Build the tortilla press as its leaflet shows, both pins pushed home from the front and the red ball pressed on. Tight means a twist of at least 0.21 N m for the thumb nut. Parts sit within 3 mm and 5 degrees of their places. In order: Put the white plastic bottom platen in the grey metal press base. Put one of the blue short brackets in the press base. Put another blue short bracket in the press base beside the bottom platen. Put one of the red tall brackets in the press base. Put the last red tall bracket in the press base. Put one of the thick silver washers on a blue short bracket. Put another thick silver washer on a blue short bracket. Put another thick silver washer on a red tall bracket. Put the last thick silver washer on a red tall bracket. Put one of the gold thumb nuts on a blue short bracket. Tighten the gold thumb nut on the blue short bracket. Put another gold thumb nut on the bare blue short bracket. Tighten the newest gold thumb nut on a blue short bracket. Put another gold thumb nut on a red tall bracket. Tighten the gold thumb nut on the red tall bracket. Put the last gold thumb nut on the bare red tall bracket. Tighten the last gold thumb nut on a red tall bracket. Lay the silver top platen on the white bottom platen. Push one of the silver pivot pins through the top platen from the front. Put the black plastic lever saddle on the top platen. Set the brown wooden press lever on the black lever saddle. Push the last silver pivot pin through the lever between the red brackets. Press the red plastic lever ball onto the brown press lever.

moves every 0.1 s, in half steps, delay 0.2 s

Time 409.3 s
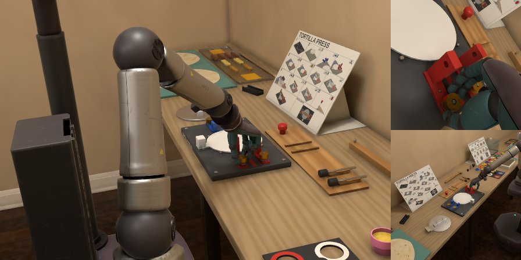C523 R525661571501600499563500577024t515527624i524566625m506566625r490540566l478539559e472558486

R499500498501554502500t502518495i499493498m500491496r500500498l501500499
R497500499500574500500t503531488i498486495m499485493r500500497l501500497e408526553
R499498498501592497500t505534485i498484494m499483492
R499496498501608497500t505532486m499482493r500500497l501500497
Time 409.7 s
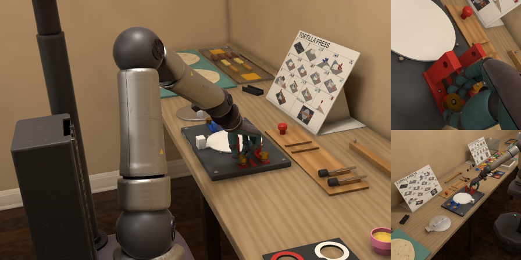C523 R525661571499600500570500571021t514529624i524565625m506565625r490540566l479539559e469559488

R502496499501620497500t505530487i497485495m500484493r500500497
R502496499500626500500t505528489i497486496m500485494l501500498
R502496499500626500500t504525490i497488496m500487494r500500497l500500498
R501496497500624500500t504522492i498490497m500489496l500500498
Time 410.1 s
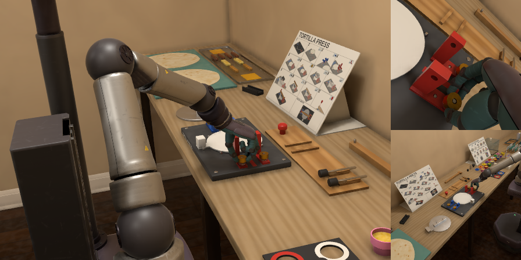C523 R525661571500600500598500520017t514531624i524563624m505563625r490540562l479539556e453567499

R499496498499592498500t503518494i498492498m500490497r500501497l500500498
R499498498500552500500t503516495i499493498m501492497l500501498
R501498497t502514496i499493498r500501498
Rt502512497m500493497r500501498l500501499
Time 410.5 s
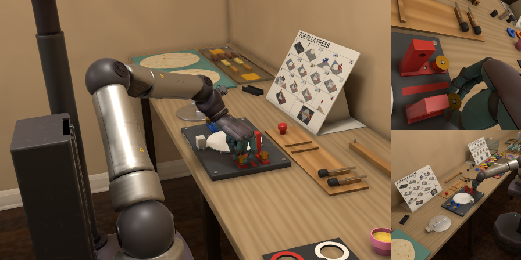C523 R525661572501600500588500452018t515530624i524564625m505563625r490540559l479539553e449581514

Ri499494498l500501499
Rt502514496m500493497r499501499
Rt503515495i498493498m500492497r499501499l500501499
R499498498500502500500t502509498i499496499m500495499r500501500
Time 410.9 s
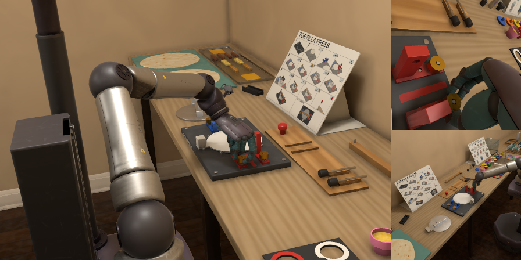C523 R525661571500600500584500445019t514529624i524564625m506563625r490542556l478541551e449583516

R499496498500508500500t500501500i500499500m500499500r501500500l500500501
R501496497500496500500t500498500i500502500m500502500l500499501
R501498497500454500500t500496500i500504500m500504500r500499500
R501498497500412500500t500496500i500505500m500504500
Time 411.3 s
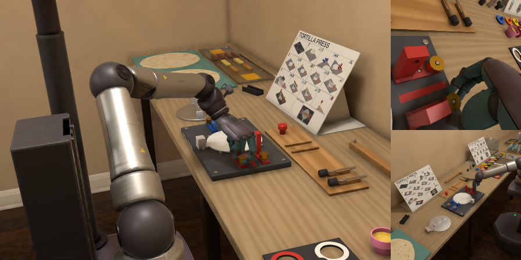C523 R525661572500600500583500443021t514528624i524564625m506564626r491542556l478541551e449583516

R498498497500384500500i500503500
R498498497500376500500
R496500498500372500500m500502500r500500501
R499500498502378499500r500499504l500500503
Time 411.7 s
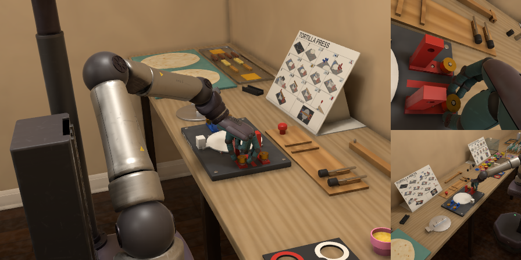C523 R525661571500600500599500489029t514524624i524569625m506568626r490541556l478540552e449575508

R497500499502390499500t501500500l501499503
R499498498502404499500i500501500r500499506l501499506
R499498498502420499500t501505500i500496500m501494499r500500506l501499506
R501496497502442499500t500505500
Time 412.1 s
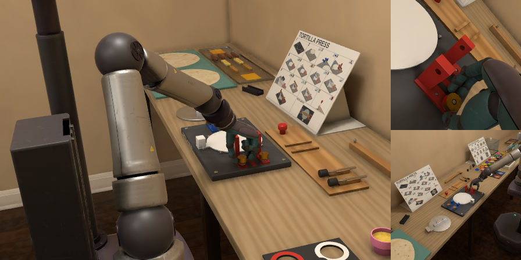C523 R525661571500600499583501556030t515524624i524569625m506570626r490540560l478540554e460562493

R499494498502464499500t500505500i500496500m500494500
R499496498502486499500t500502500i499500500m500499500
R499498498500510500500t501514496i499495498m500495497r500500499l500500499
R498500497501540502500t502525491i498489497m500490495r500500497l500500497
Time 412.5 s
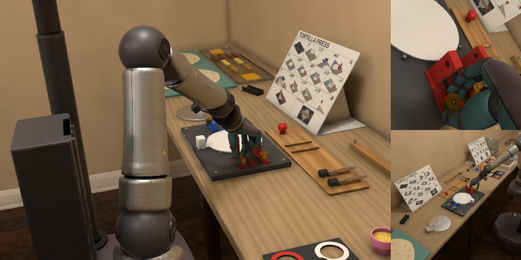C523 R525661572501600500560500580023t515527625i524566625m506565626r490540566l479539560e475558485

R499498498501564502500t502528489i498488496m499488494l501500497
R499498498502584499500t503529489i498486496m499487495r500500497
R500496500499602498500r500500497l501501497
R502496499499616498500t505527489m500488495
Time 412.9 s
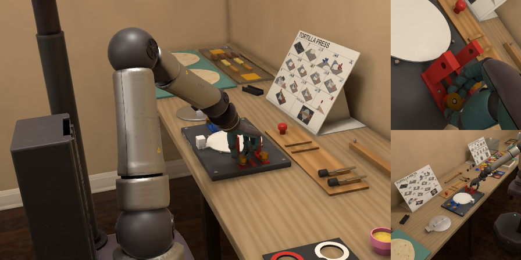C523 R525661571499600500577501564019t514530624i523565625m506564624r491540563l479539557e468559488

R502496499499622498500t504525490i498488496m500489495r499500497l500500498e428574587
R501496497501624497500t504522492i498490497m500491496r499500497l500500498
R501496497501626497500t504520493i498491497m500492497l500500498
R499496498500612500500t502513496i499495498m500495498
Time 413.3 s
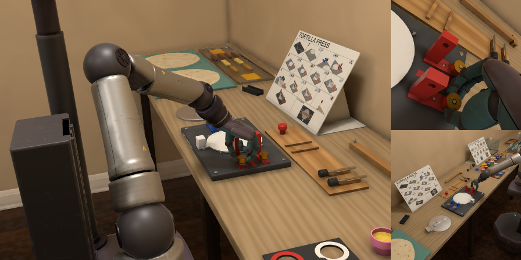C523 R525661571500600500600500502018t514530624i524564625m506563624r490540560l479540554e452569501

R499498498500578500500t500502500i500499500m500499500r500500501l500500501
R501498497500526500500t500498500i500501500m500501500
R501498497500464500500t500496500i500503500m500503500
R501498497498414501500t501496500i500504500m500504500r500500501
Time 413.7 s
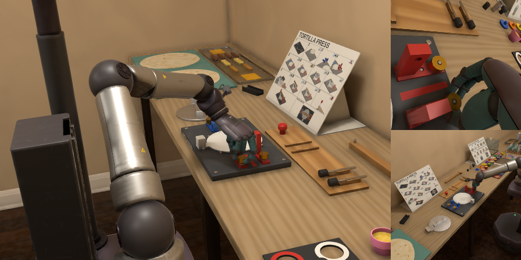C523 R525661572501600500584500446021t513529624i524565625m506565625r490540559l478540553e450581515

R499498498498386501500i500503500m500503500
R498498497500376500500i500501500r500500502l501500501
R498500497500374500500m500501500r500501503l500500502
R498498497502380499500i500501500m500501500r500501503
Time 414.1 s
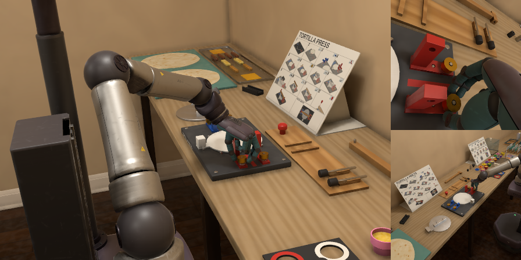C523 R525661572500600500600500500029t514525624i524569625m506568625r490540560l478540554e451571503

R499498498502392499500t501499500m500501500r500501503l500500502
R499498498502404499500r500500502
R499498498502420499500t501505500i500496500m500496500r500499503l501499503
R501496497502442499500
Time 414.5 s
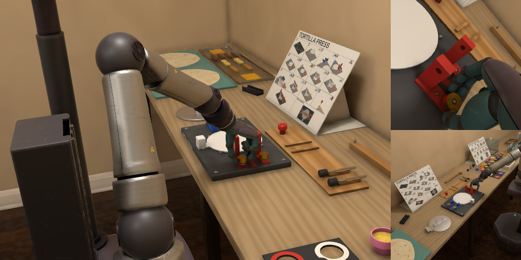C523 R525661571500600500583500556030t515524624i524570625m506569625r490541563l478540557e461562492

R501496497502466499500m500495500r500500502
R499496498500488500500t500499500i500496500m500496500l500500501
R499498498501514502500t501512497i499496499m500495498r500500499l500501500
R499500498501542502500t502523492i499491497m499491496r500500497l500500498
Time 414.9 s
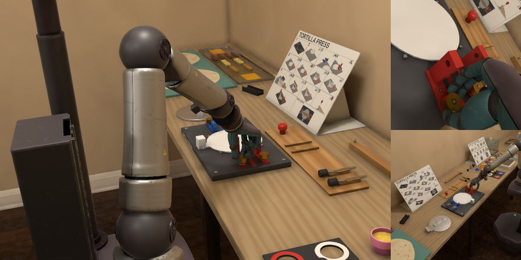C523 R525661571501600500560500580023t515527625i524566625m506565625r490540566l479539559e475558485

R499500498500566500500l501500497
R499498498500586500500t503523492i499491497m499491496r500500497l501501497
R500496500499602498500t503525491i498489497m500489496r500500497l501501497e402546570
R502496499501616497500t504527489i498487496m500488495r500500497
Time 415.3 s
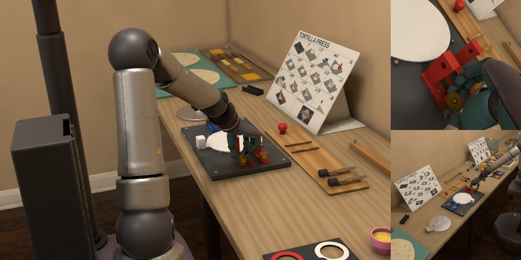C523 R525661571500600500578501563019t515530624i524564625m506563624r490540563l479539557e468559488

R502496499501624497500t504529488m500487494r500500497l500500498
R502496499501626497500t504529489i498486496r500500497l500500498
R502496499500626500500t504527490i498487496m500488495l500500498
R502498499500608500500t504525491i498488496m499489495r500501498l500501498
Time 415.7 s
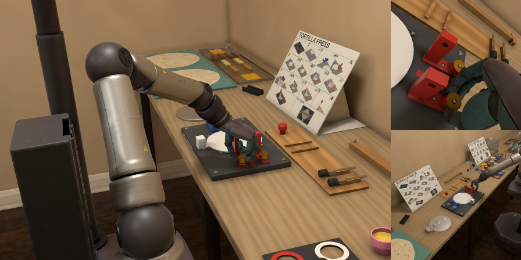C523 R525661571500600500600500500018t514530624i524564625m506563624r490540560l479540554e453568501

R501498497500568500500t504522493i498490497m499490497
Rt504520494i498491497m499491497r499501498l500501499
Rt504518495i498492498m500492497r499501499l500501499
Rt503516495i499493498m500493497
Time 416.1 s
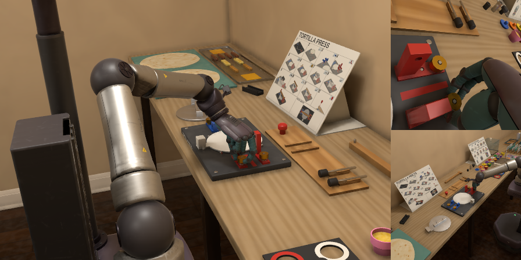C523 R525661572501600501585500447019t514530624i524564625m505563625r491541558l479541552e451580514

R499498498500502500500t503515496m500494498r500502499
Ri499493498m500495498
Rt502515496
hold
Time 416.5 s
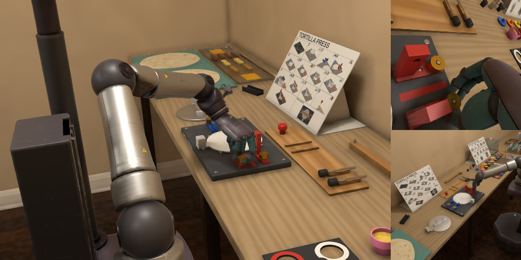C523 R525661571501600500584500446019t515529624i524564625m506563625r490542556l478542551e451581515

R501498497500502500500t501508498i499496499m500497499
R501498497500508500500t500501500i500499500m500499500
R501498497500492500500t500498500i500502500m500502500
R501498497500450500500t500496500i500504500m500504500
R499498498500408500500t501496500i500505500m500505500
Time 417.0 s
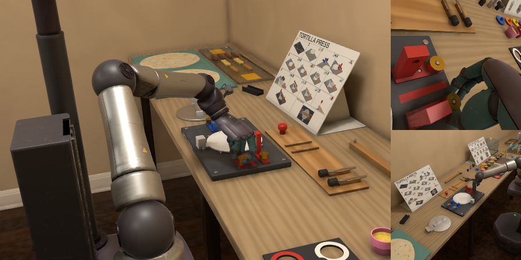C523 R525661571501600500583500444021t515528625i524565625m506564626r490543556l478542551e451581515

R498498497500382500500i500503500
R498498497500376500500r500499502l500499501
R499500498500374500500m500501500r500499504l500499503
R499500498500380500500i500501500r500497505l500499503
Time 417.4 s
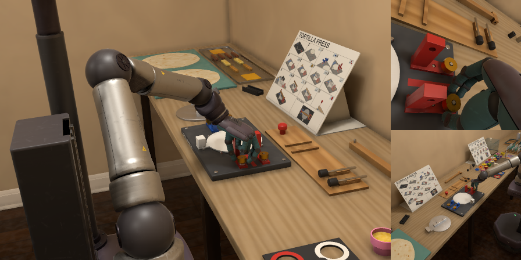C523 R525661571500600500600500492030t515524625i524569625m506569625r490543556l478542551e451573507

R499500498502392499500m501501500r500499506l501498506
R499498498502404499500r500500504l500499503
R499496498502422499500t500506500i500495500m500495500r500500505l501499505
R501496497502444499500i500495500
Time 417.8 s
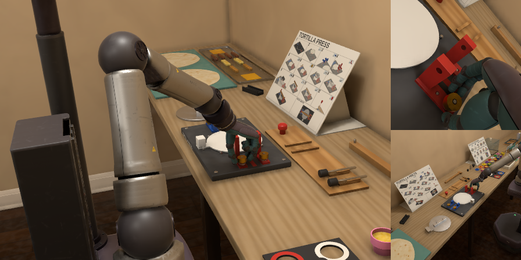C523 R525662571500600499582501557031t515523625i524570625m506570626r490540562l478540556e462562492

R501494497502468499500t500506500i500495500m500494500
R499496498502488499500t500504499i500499500m500499499
R499498498500512500500t500514495i499495498m500495497r500500498l500500498
R499500498501542502500t501524491i499490496m500490495r500500497
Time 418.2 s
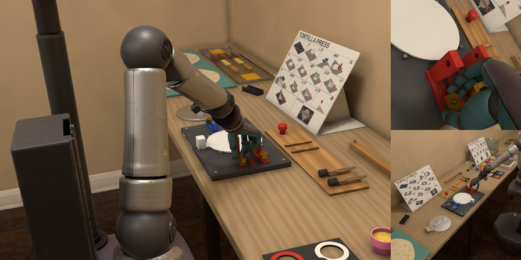C523 R525661571501600500560500580023t516527625i524565625m506565626r490540566l479539560e475558485

R499498498500566500500t502526490i498489496m500489495l501500497
R499496498502586499500t503530489i498487496m499487495r500500497l501501497
R502496499501602497500t504531487i498487496m499486494r500500497e403544569
R502496499501616497500t504530488r500500497l500500498
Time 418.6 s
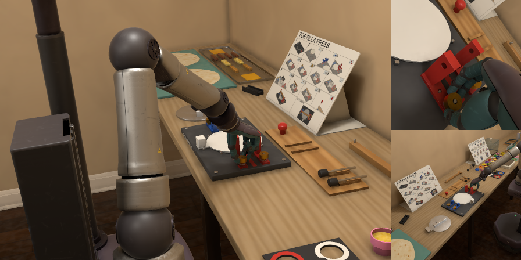C523 R524661571500600500582501557019t515530624i523564624m506564624r490540563l479539557e465561490

R503496498499624498500t503523492i498490497m500489496r500500497l500500498
R502496496500626500500t503519494i499493498m499491497l500500498
R502496496500626500500t503520493r500501497l500501498
R500498496500608500500t501511497i499496499m500495498r500500499l500500499
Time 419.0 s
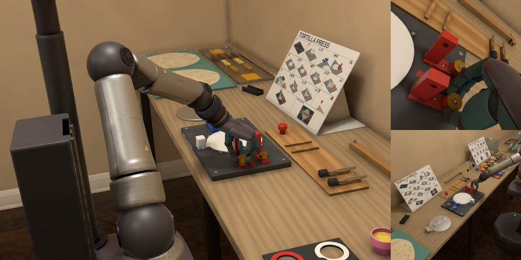C523 R525661572500600500600500500019t515530624i524563625m507564625r490540560l479540554e454568501

R500498496500572500500t500501500i500499500m501499500r500500501l500500501
R500498496500518500500t500498500i500502500m501502500
R501498497501456502500t500497500i500504500m500504500
R501498497498410501500t500497500i500504500m500504500
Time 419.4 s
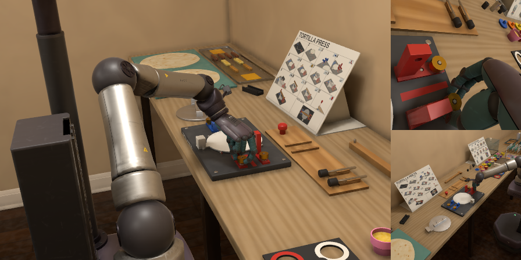C523 R525661572501600500584499446022t515527625i524564625m507565625r490540560l479540554e452580515

R501498497498384501500i500502500m500502500
R498500497500376500500
R496500498500374500500t500498500i500501500m500501500r500500502l500500502
R496500498502380499500t500499500r500500504l501498503
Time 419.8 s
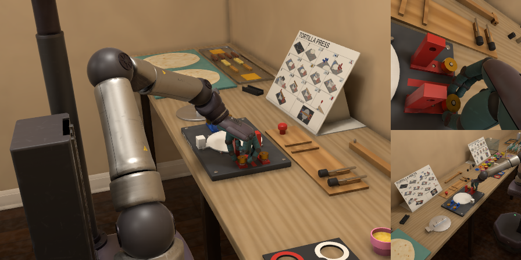C523 R525661571500600500600500501028t515525625i524568625m507569625r490540560l479540554e453569502

R499498498502392499500r500500504
R499498498502406499500i500501500l500499502
R499496498502422499500t500506500i500496500m500495500r500500503l500501503
R499496498502444499500
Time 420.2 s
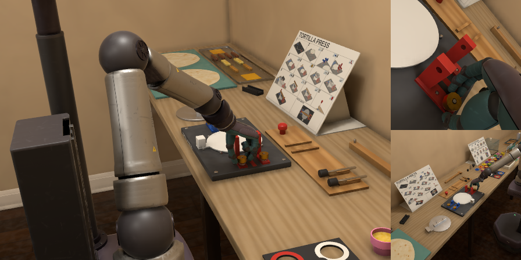C523 R525662571500600499582500557030t515524625i524569625m507570625r491540564l479538557e463561492

R499496498502466499500t500506500i500496500m500495500
R499496498501488502500t500505499i499499500
R499498498501514502500t501519494i498493498m499492497r499500498l500500498
R499498498501544502500t503531487i498486495m499486493r500500497
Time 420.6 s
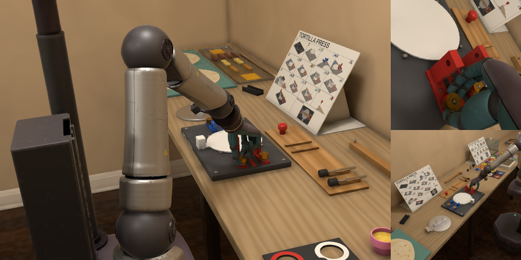C523 R525661571501600500560499580022t515528625i524565625m507565626r491540566l479539560e476558484

R500498500500566500500l501500497
R500498500500586500500t503528489m499486494r500500497
R502496499501602497500t502526490r500500497l501500498
R502496499501616497500t502525491i498489497m499487495l500500498e416556578
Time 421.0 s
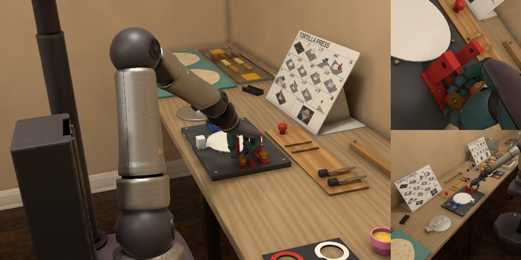C523 R525661571499600500578501563018t515531624i524564625m506565625r490540563l479539557e469559488

R502496499501624497500t502524491i498490497m500488495r500500497l500500498
R501496497499626498500t502522493i498491498m500489496l500500498
R501496497500626500500t502520493i499492498m500490496r500500497l500501498
R501498497500606500500t502518494i499492498l500501498
